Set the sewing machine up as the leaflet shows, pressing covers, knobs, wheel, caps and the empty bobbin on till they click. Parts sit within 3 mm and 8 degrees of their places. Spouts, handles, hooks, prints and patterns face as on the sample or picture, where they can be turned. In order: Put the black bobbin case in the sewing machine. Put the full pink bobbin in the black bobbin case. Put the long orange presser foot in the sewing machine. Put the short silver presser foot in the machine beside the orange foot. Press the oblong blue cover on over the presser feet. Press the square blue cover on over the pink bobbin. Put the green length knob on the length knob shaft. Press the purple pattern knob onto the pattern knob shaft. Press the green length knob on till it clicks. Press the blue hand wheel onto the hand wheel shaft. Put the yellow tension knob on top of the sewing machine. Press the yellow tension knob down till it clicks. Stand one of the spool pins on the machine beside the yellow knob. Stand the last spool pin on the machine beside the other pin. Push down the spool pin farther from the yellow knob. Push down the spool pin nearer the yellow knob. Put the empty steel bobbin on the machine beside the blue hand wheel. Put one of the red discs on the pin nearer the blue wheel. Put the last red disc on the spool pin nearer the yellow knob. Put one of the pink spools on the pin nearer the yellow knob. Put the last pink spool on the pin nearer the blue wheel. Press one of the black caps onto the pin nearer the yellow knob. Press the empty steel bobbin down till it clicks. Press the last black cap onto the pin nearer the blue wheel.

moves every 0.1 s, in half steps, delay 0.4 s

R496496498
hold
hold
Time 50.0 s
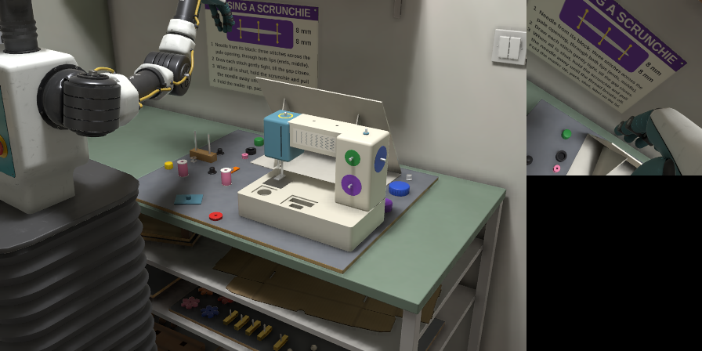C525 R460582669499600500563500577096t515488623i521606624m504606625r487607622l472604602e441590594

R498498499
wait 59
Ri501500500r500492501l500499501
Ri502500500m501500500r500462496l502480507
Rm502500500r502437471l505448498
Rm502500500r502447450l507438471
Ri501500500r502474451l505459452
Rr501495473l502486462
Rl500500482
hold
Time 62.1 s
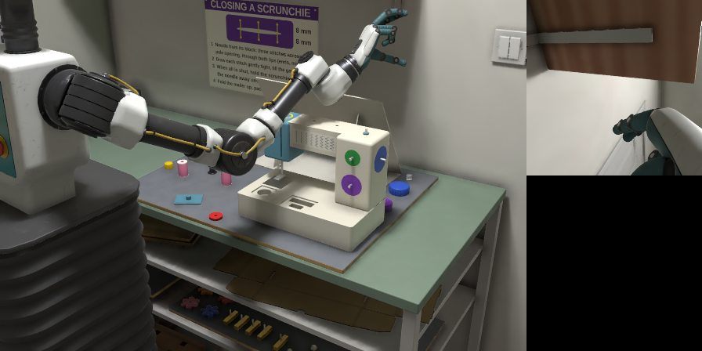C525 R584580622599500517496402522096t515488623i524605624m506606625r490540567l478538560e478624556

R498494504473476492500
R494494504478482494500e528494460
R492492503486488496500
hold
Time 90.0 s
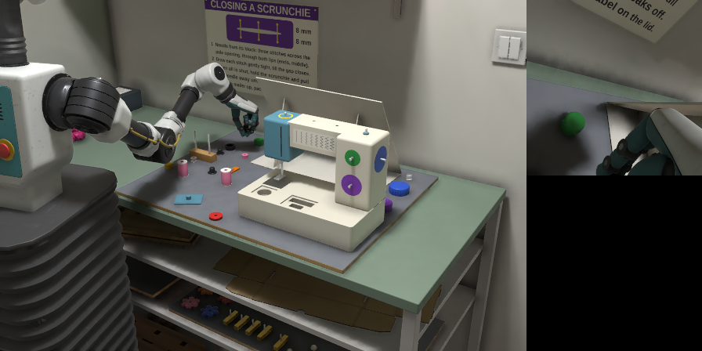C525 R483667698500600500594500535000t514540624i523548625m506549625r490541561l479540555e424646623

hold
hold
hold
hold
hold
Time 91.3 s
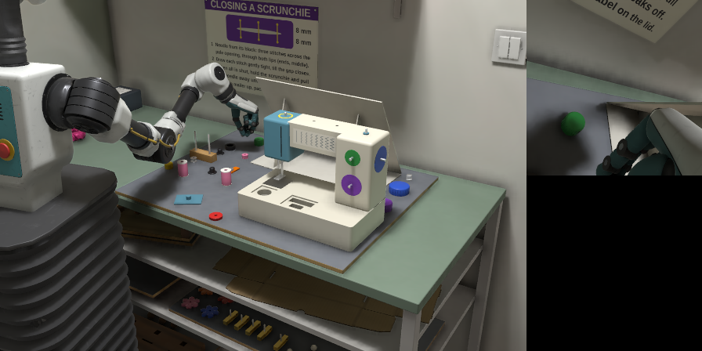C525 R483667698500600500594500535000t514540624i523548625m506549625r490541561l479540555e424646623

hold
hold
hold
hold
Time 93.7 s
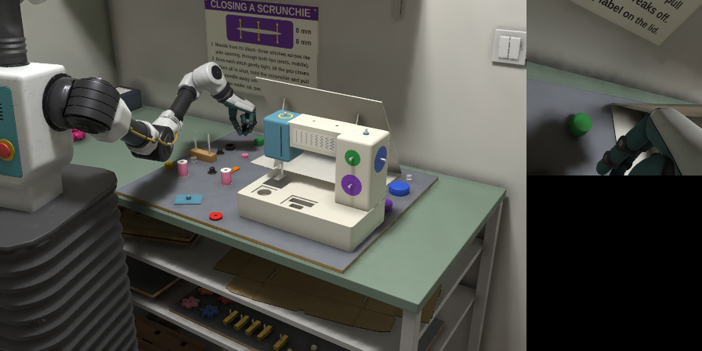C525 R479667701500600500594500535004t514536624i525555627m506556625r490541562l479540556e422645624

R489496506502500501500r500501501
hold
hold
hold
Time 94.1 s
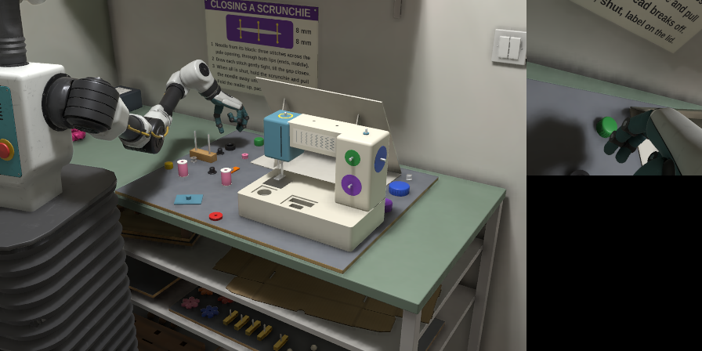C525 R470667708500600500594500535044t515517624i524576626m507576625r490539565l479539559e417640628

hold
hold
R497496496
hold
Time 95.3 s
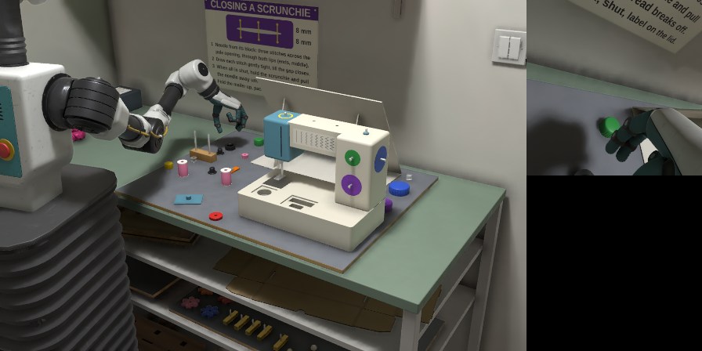C525 R469668708500600500594500535046t515517624i523577626m507577625r490540566l479539559e416640628

hold
hold
hold
hold
hold
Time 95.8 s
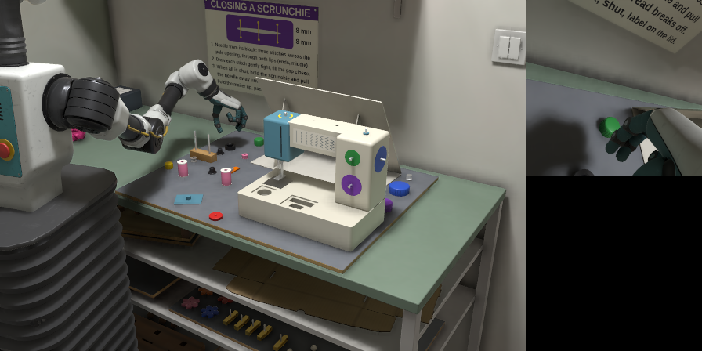C525 R469667708500600500594500535046t515517624i523577626m507577625r490540566l479539559e416640628

hold
hold
hold
hold
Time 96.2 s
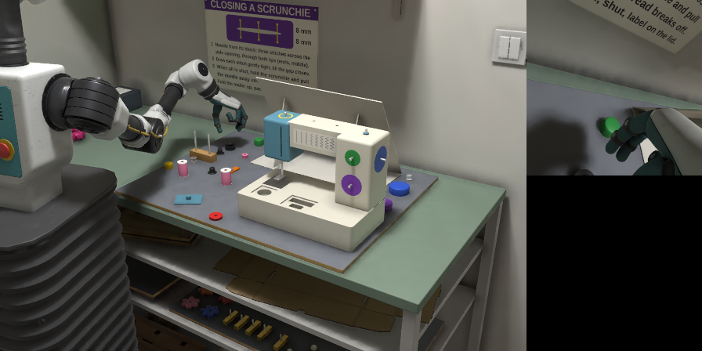C525 R469667708500600500594500535046t515517624i523577626m507577625r490540566l479539559e416640628

hold
hold
hold
hold
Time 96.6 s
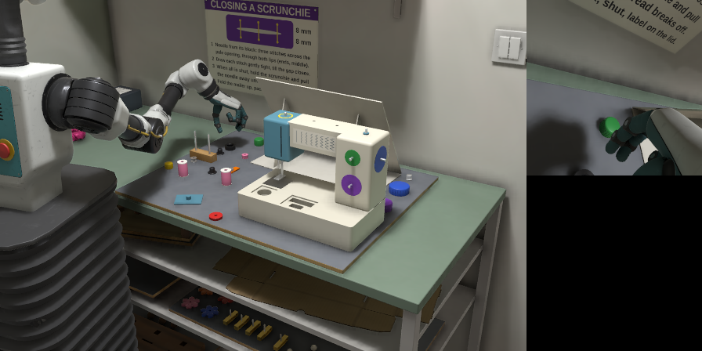C525 R469667708500600500594500535046t515517624i523577626m507577625r490540566l479539559e416640628

hold
hold
hold
hold
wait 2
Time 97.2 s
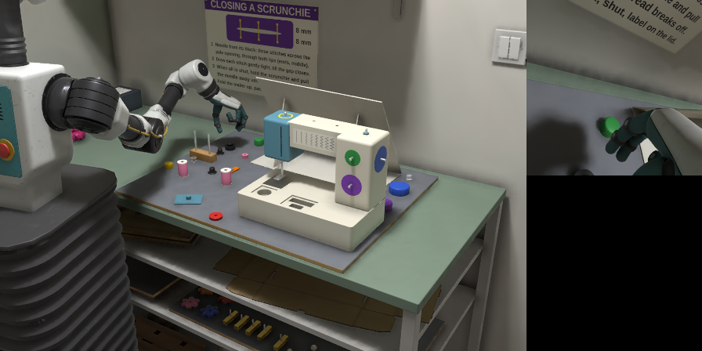C525 R469667708500600500594500535046t515517624i523577626m507577625r490540566l479539559e416640628

hold
R498508499500504500500
R498522499500512500500
R498536499500518500500
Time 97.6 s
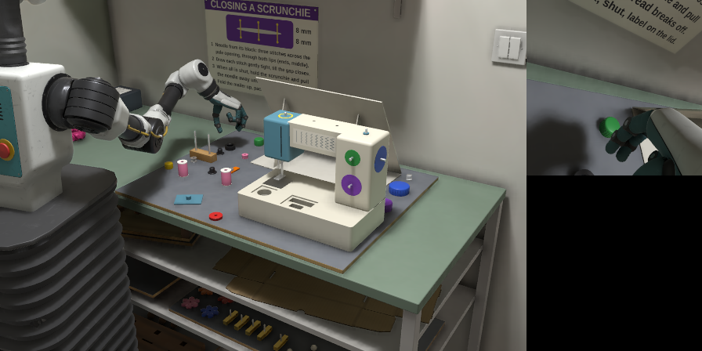C525 R469667708500600500594500535046t515517624i523577626m507577625r490540566l479539559e416640628

R497540501500520500500
R497540501500514500500
R497534501501508498500
R498528499501504498500
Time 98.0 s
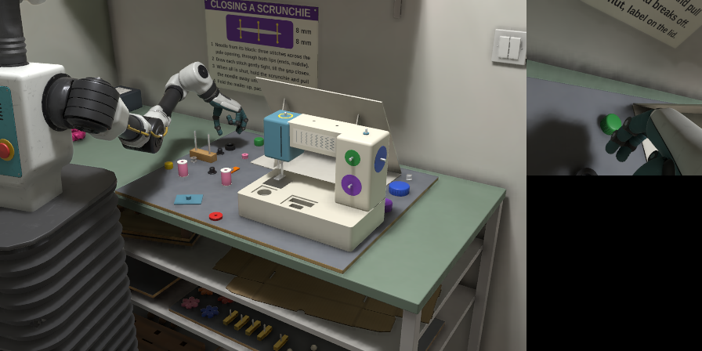C525 R469670708500600500595500530046t515517624i523577626m507577625r490540566l479539559e416640628

R498524499
R498512499
hold
hold
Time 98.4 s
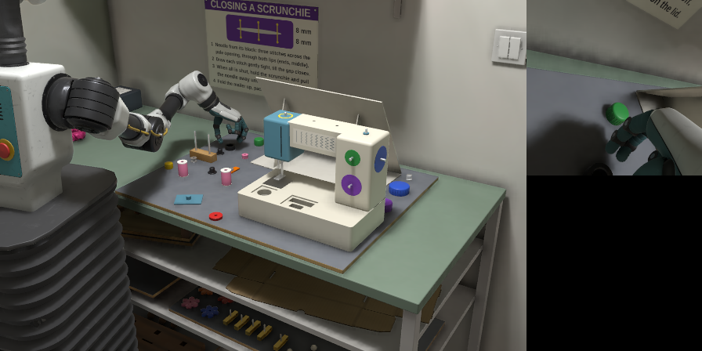C525 R470678709500600500597500522046t515517624i523577626m507577625r490540566l479539559e416639629

R497496496t500505500i500495500m500495500
hold
Rt500505500i500495500m500495500
Rt500504500i500495500m500495500
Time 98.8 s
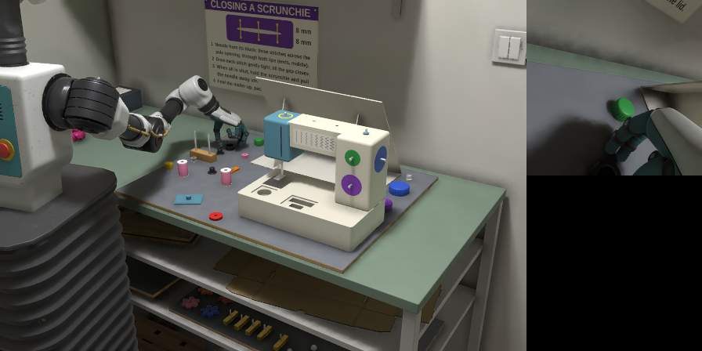C525 R470681709500600500598500522046t515517624i523577626m507577625r490540566l479539559e416640628

Rt500503500i500495500m500495500
Rt500503500i500495500m500495500
Rt500501500i500494500m500495500
Ri500499500m500499500
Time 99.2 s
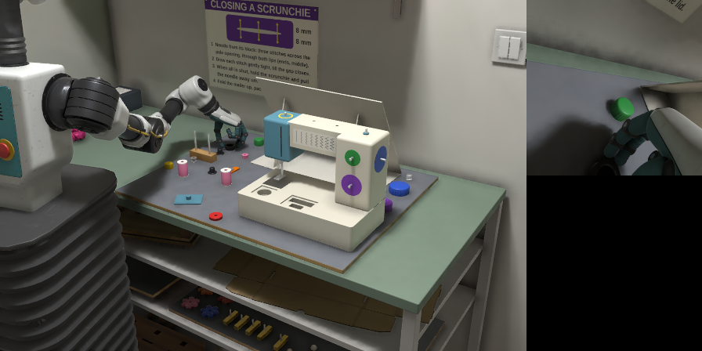C525 R470681709500600500598500522035t515522624i523572626m507572625r490540566l479539559e416640628

Rt500506499i500498499m500498499r500500499l500500499
Rt501511498i500497499m500498499r500500497l501500497
Rt501510498
Ri499495499m500495498r500500497
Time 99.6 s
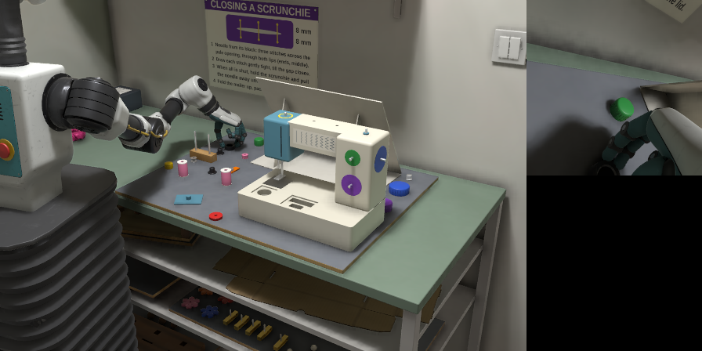C525 R470681709500600500598500522030t515522625i524567626m507567626r490540566l479539559e416640628

R498494499r500500497l501500497
R498486499
R498474499r499500497
R496466500r499500497l500500498
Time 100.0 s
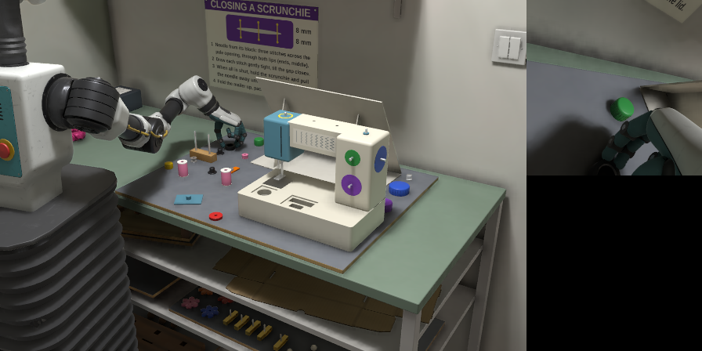C525 R469681709500600500598500522028t515524624i524568626m507568626r491540563l479539557e416640628

R493462501
R489456506
R484452510r500501498l500501499
R483454512
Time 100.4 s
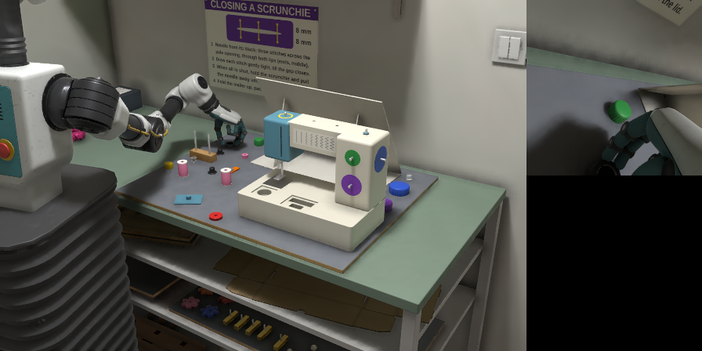C525 R470679709500600500598500522028t515524624i523567626m507567625r490540560l480539554e416640628

R485462508
R491474505r500501499l500501499
hold
R496494498
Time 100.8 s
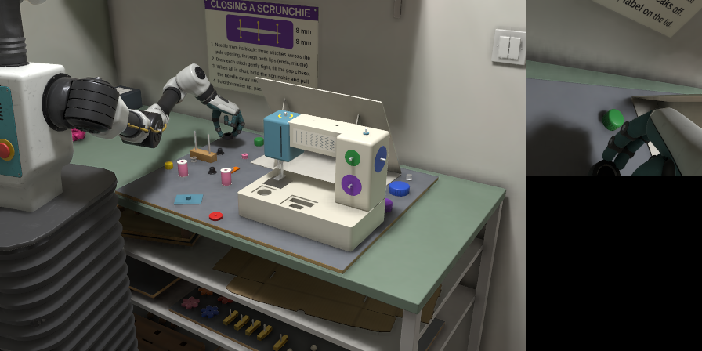C525 R468671711500600500598500522028t515524624i523567626m507567625r490540558l479540552e415637630

Rt501509498r500502499l500501499
hold
hold
hold
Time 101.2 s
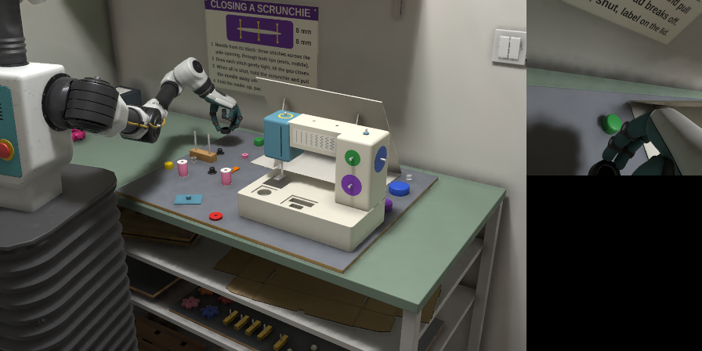C525 R466668712500600500598500522028t515524624i523567626m507567625r490541557l478541551e415634632

R498496499
hold
hold
hold
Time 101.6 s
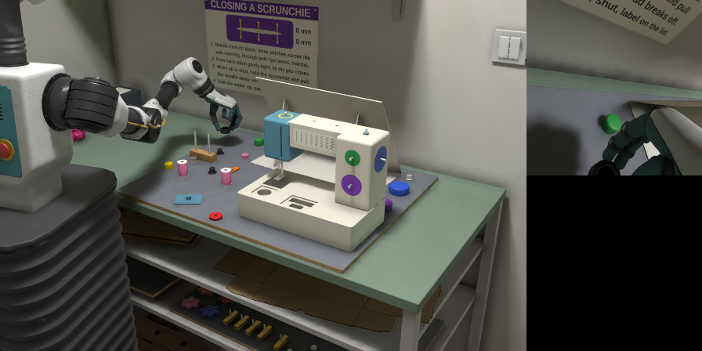C525 R466667712500600500598500522028t516524624i523567626m507567625r490543556l478542550e414635631

hold
R508494479497502496500
R518488457495506491500
R534476432496510485500
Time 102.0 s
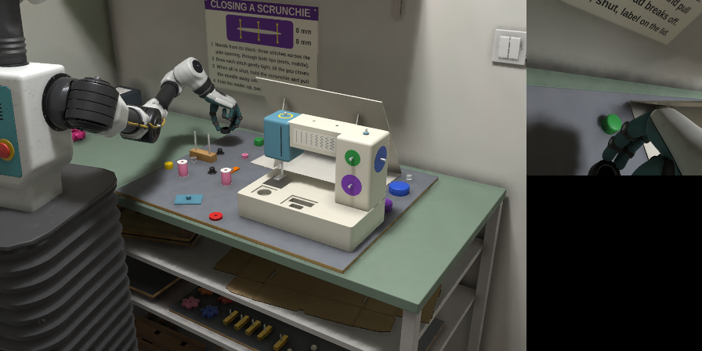C525 R466667712500600500598500522028t516524624i523567626m507567625r490543556l478542550e415634632

R543462417499512479500
R548446407500512476500
R546436407500514476500
R543428408500514476500
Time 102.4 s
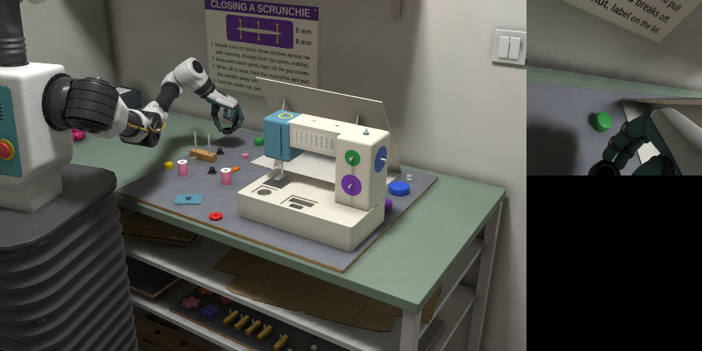C525 R469667707503600498598497520028t516524624i523567626m507567625r490543556l478542550e414637630

R541426409502514477500
R534426408502512477500
R530424408502514477500
R526424406502514477500
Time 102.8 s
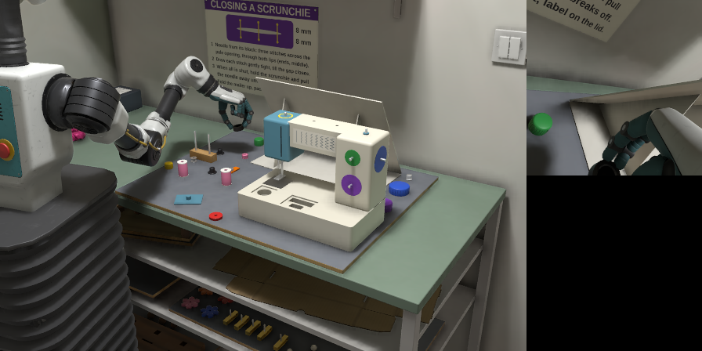C525 R478657690518598498598482511028t516524624i523567626m507567625r490543556l478542550e415647623

R523424405501514478500
R518428400501514478500
R513430398499516479500
R507432395499518479500
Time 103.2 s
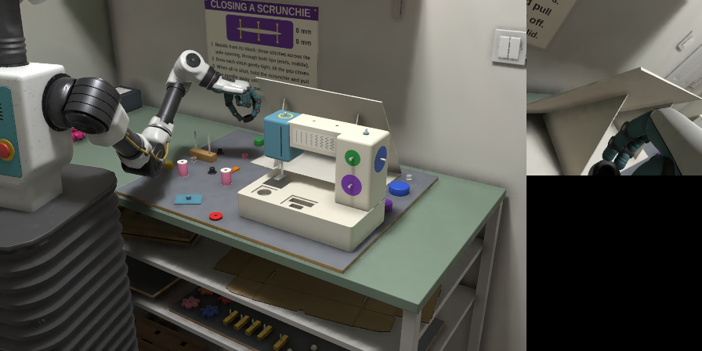C525 R486643673533595498595468502028t516524624i523567626m507567625r490543556l478542550e417653618

R503434393498518481500
R500440392499518484500m499496499
R494444391498520486500
R489450391495520487500
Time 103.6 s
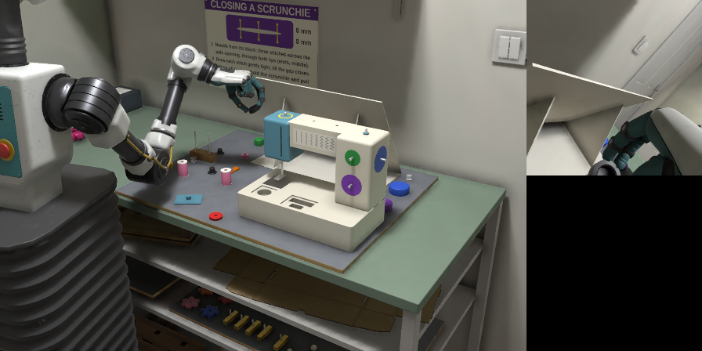C525 R490628651546589494588454492028t516524624i523567626m507567625r490543556l478542550e421658613

R485456396494520489500
R485466414495516491500
R486476436498512495500
R489488466499508497500
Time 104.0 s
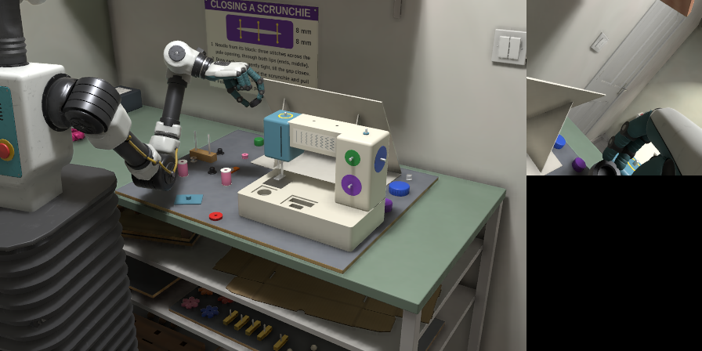C525 R490619633553584488582446484028t516524624i523567626m506567625r490543556l478542550e425659609

R493494486
R496496498498502499500
hold
hold
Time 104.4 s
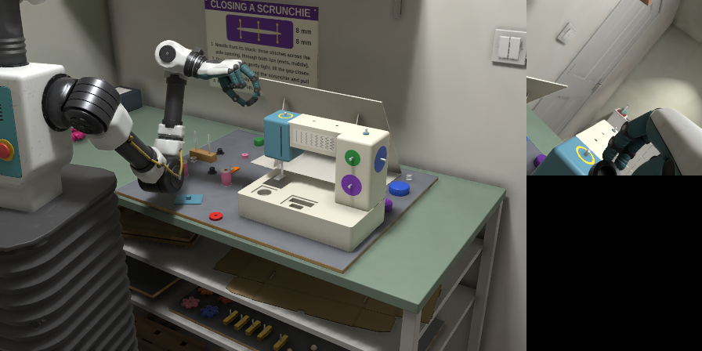C525 R488613618556581481578441477028t516524624i523567626m506567625r490543556l478542550e430661606

hold
hold
R496498498t500509498
Re500500491
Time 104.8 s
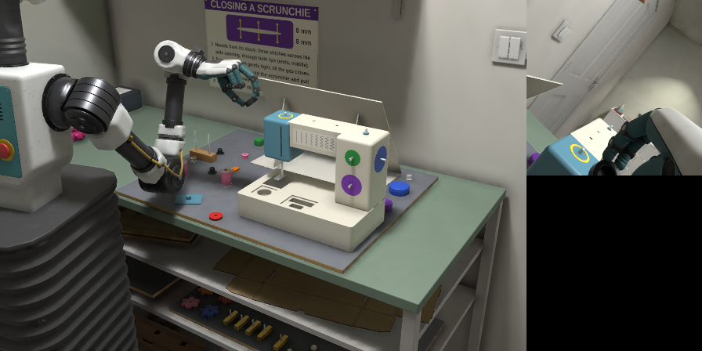C525 R488613617556581480577441477028t516524624i523567626m506567625r490543556l478542550e430661606

Re497496483
R498498499e493492477
Re491490472
Re488490468
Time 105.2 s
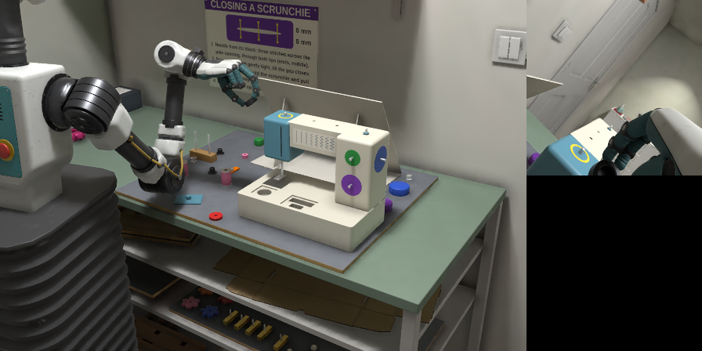C525 R488613617556581480577441477028t515524624i523567626m506567625r490543556l478542550e430661606

Re487486465
Re485482462
Re482478458
Re481476456
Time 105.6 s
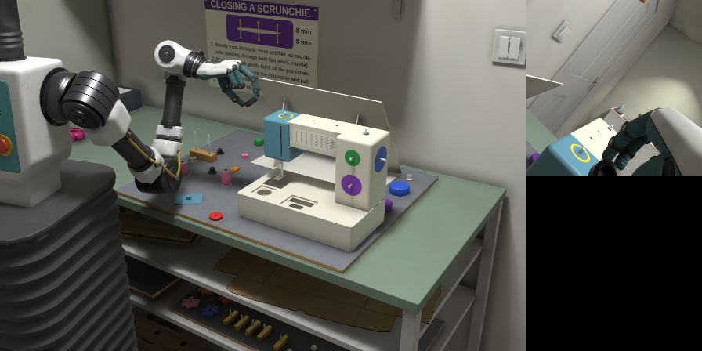C525 R488613617556581480577441477028t515524624i523567626m506567625r490543556l478542550e428659602

Re481474456
Re483472457
Re483470457
Re484468459
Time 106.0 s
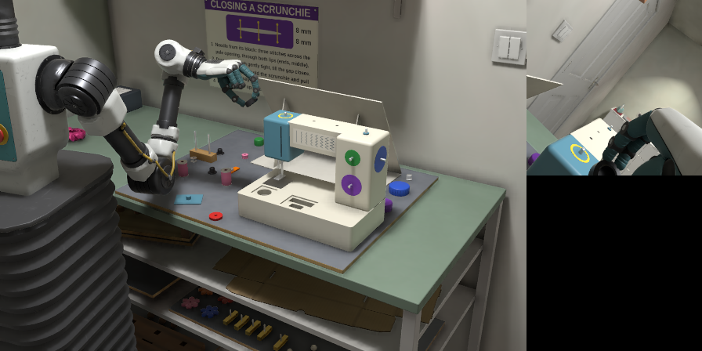C525 R488613617556581480577441477028t515524624i523567626m506567625r490543556l478542550e425656596

Re484468459
Re485466462
Re486466463
R496496500e487466465
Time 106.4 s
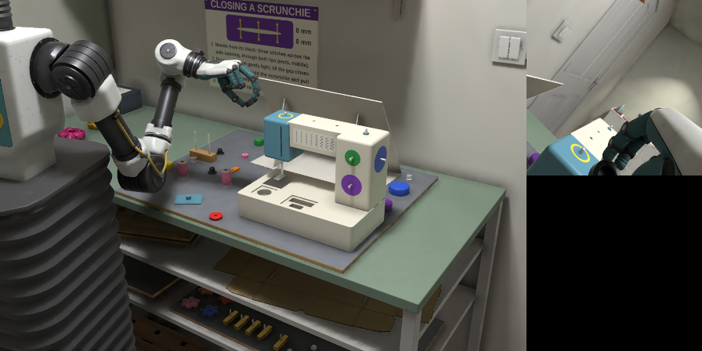C525 R488613617556581480577441477028t515524624i523567626m506567625r490543556l478542550e422651588

Re489468471
Re492472474
Re496478480
R498496499e499484484
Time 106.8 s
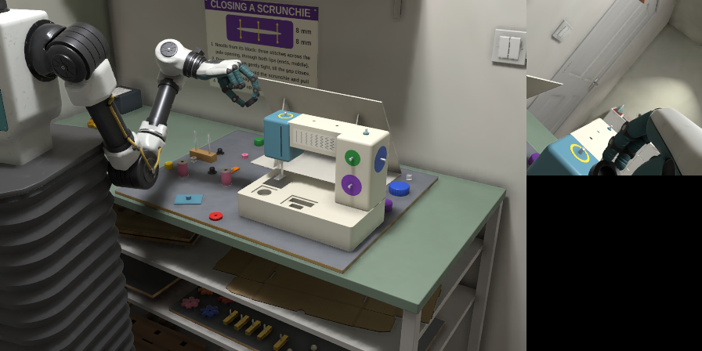C525 R488613617556581480577441477028t515524624i523567626m506567625r490543556l478542550e418644581

Re501488489
hold
hold
hold
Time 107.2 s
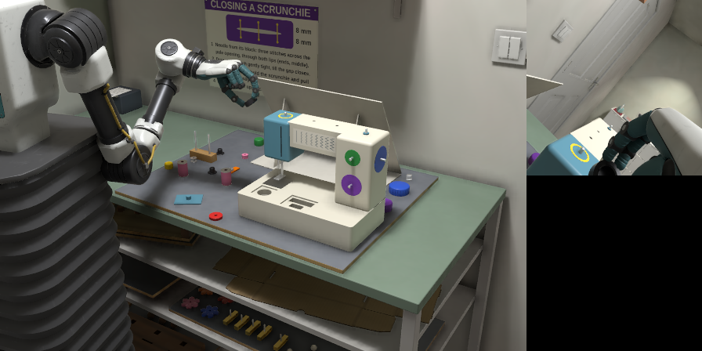C525 R488613617556581480577441477028t515524624i523567626m506567625r490543556l478542550e415638576

hold
hold
hold
hold
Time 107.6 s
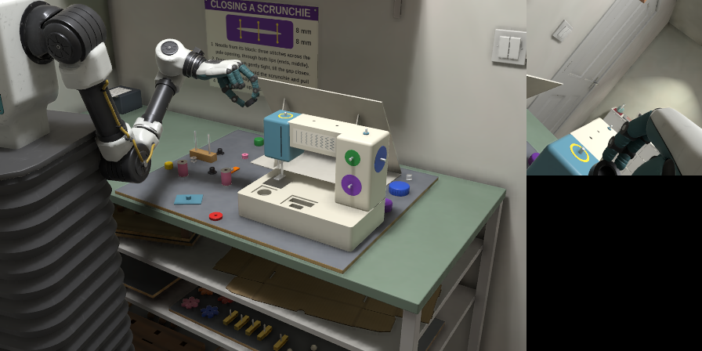C525 R488613617556581480577441477028t515524624i523567626m506567625r490543556l478542550e415637575

hold
hold
hold
R505496480504502502500
R512500459505504504500
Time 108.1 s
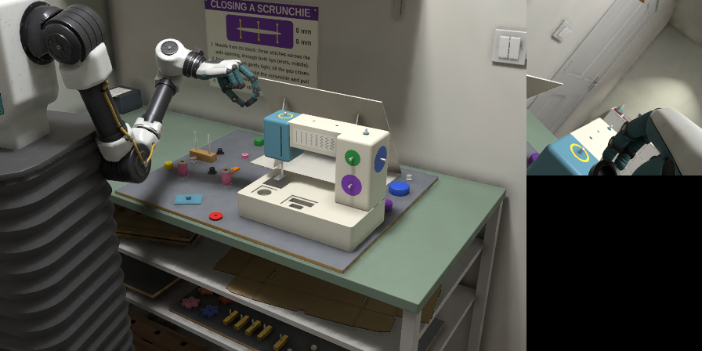C525 R488613617556581480577441477028t515524624i523567626m506567625r490543556l478542550e415637575

R521514432510504511500
R522532420514500518500i499494498m501497499
R520556425515494525500
R513576444513488528500
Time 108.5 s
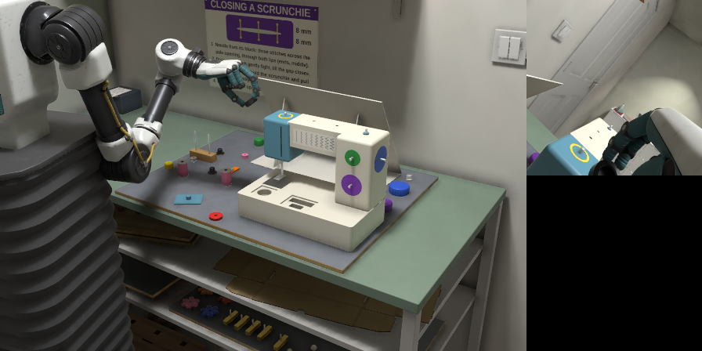C525 R488613616555581480577441476028t515524624i523567626m506567625r490543556l478542550e416638575

R505596465512486532500
R505606476511488534500
R507608481510492536500
R512606484509496537500
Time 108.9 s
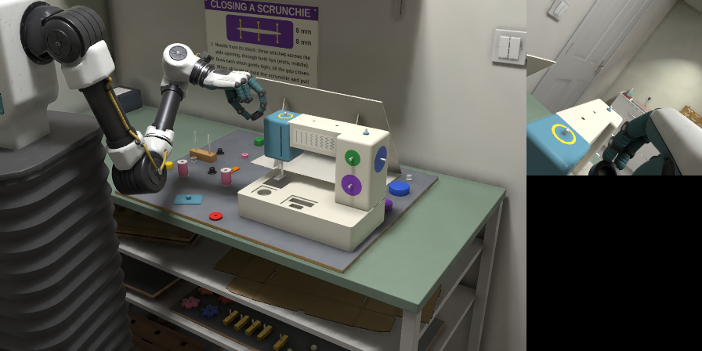C525 R492620603547588487583452472028t515524624i523567625m507567625r490543556l478542550e428638557

R518592486506498538500
R520574490504500535500
R519550498502500529500
R514530504501498521500
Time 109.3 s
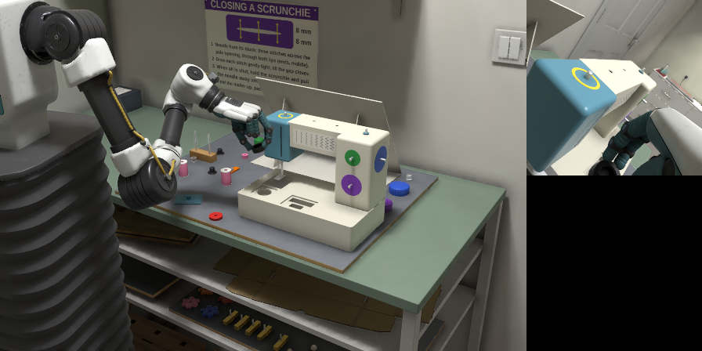C525 R493640597528596497593473476028t515524624i523567625m507567625r490543556l478542550e437632534

R506512507501498512500
R500502504
hold
hold
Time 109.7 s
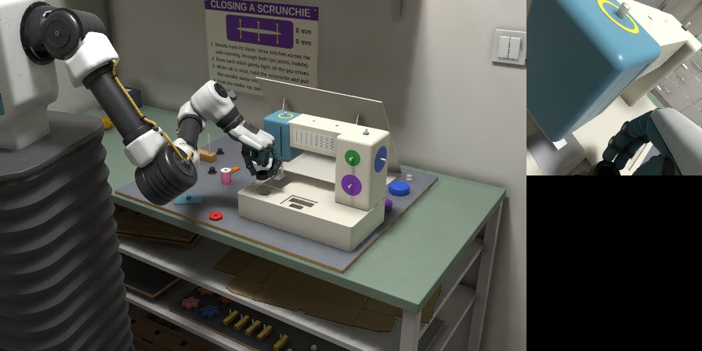C525 R496655594505600500597495476028t515524624i523567625m507567625r490543556l478542550e449622523

hold
hold
hold
R499498506
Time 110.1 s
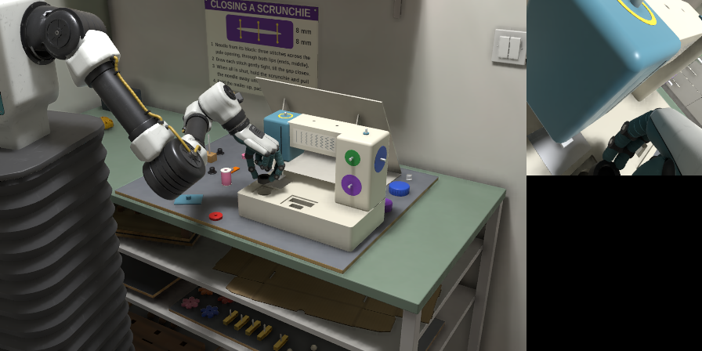C525 R497657595500600501597500476028t515524624i523567625m507567625r490543556l478542550e452619523

hold
hold
hold
hold
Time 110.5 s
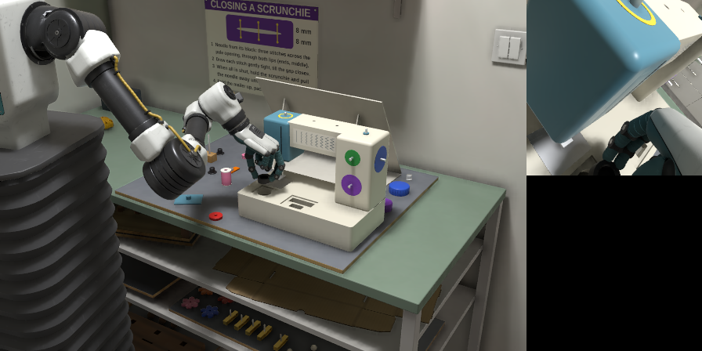C525 R497657595500600501597500477028t515524624i523567625m507567625r490543556l478542550e452619523

hold
hold
hold
hold
hold
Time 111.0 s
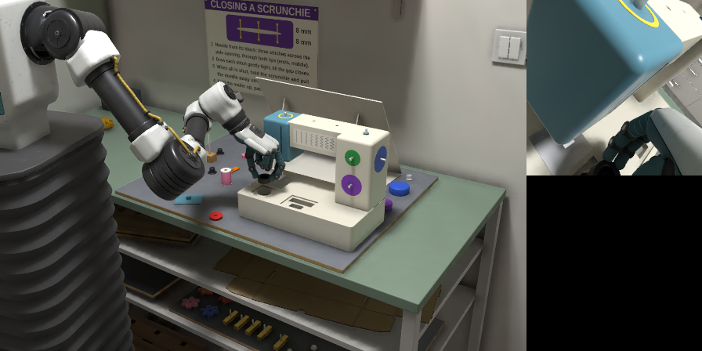C525 R497657596500600501597500477028t515524624i523567625m507567625r490543556l478542550e452620523

hold
hold
hold
Rt502509498m500496499
